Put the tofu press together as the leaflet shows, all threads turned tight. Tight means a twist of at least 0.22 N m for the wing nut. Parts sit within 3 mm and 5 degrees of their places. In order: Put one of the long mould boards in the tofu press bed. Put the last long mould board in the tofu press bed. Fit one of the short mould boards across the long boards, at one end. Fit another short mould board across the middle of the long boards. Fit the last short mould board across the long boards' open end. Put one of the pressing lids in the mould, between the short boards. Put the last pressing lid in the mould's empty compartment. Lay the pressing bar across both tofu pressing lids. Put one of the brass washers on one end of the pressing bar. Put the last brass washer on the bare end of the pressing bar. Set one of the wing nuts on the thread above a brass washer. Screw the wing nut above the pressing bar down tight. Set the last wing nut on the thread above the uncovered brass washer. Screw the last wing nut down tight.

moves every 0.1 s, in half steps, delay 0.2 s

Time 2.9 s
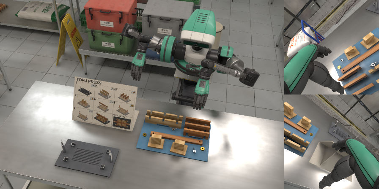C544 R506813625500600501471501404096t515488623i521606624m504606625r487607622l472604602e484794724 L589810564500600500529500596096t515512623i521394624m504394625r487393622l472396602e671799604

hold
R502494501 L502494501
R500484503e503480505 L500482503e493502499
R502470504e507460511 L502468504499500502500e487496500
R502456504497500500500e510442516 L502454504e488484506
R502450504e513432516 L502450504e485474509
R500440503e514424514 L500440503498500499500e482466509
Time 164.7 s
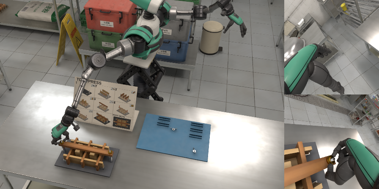C544 R388860524498600501416499446012t517528607i518565608m506544568r490542560l479540554e441774607 L656767676500600500406500534096t515512623i521394624m504394625r487393622l472396602e611770749

R502464501t500496500i499506500m500500504r500498503l500499502
R500478500m500500505r500498503l500499504
Rr500499503
Rm500500502
R500500500m500500501r500500502l500500501
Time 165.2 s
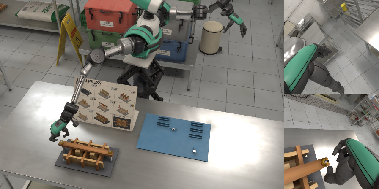C544 R388852525498600501416499446021t516522607i517572608m506544573r491540563l479539558e440769609 L656767677500600500406500534096t515512623i521394624m504394625r487393622l472396602e611770749

Rl500500501
Rt500498504i499504506m500500501
Rt501490513i498514514
Rt502477516i498525515
Rt498471511i500526508r499500501
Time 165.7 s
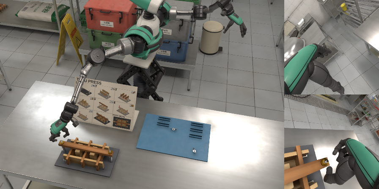C544 R388852525498600501416499446028t517518613i515579616m506544574r491540565l478539559e440769609 L656767677500600500406500534096t515512623i521394624m504394625r487393622l472396602e611770749

Rt499479503
Rt498490500i501506499
Rt499496499
hold
R503498500500498500500t499501500i500499500
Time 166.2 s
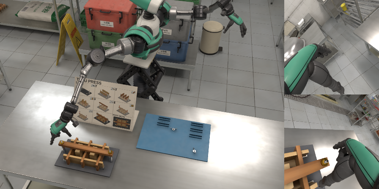C544 R388852525498600501416499446071t515488623i515605624m506544574r490540566l478539559e440769609 L656767676500600500406500534096t515512623i521394624m504394625r487393622l472396602e611770749

R520498501500492500500
R540496504500484500500
R562494506500474500500
R578492509500466500500
R589492508500462500500t501500500
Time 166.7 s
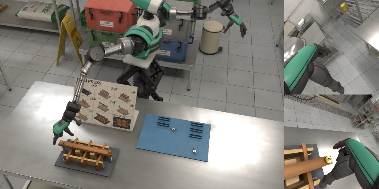C544 R397852525498600501424499435069t514490623i515604624m506544574r490540566l478539559e439764611 L656767676500600501406500534096t515512623i521394624m504394625r487393622l472396602e611770749

R595492507501462498500
R595492507501462498500
R595494507501460498500
R595494507498460499500e509464505
R595494507498460499500e517458495
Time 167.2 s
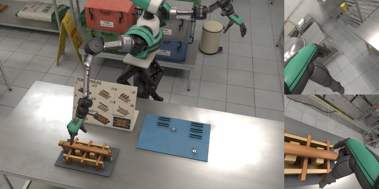C544 R419850527497600502447500415069t515489623i515604624m506544574r490540566l478539559e437754617 L656767676500600501406500534096t515512623i521394624m504394625r487393622l472396602e611770749

R595494510501460498500e513466497
R596492508501460498500
R593492509501460498500
R592494507501460498500
R593494509501460498500
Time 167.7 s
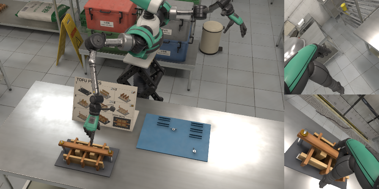C544 R443849528497600501480500402069t516489623i515604624m506544574r490540566l478539559e440747616 L656767676500600500406500534096t515512623i521394624m504394625r487393622l472396602e611770749

R595494507501460498500
R595494507501460498500
R595494507501462498500
R595494510501462498500
R595494510501460498500e527486476
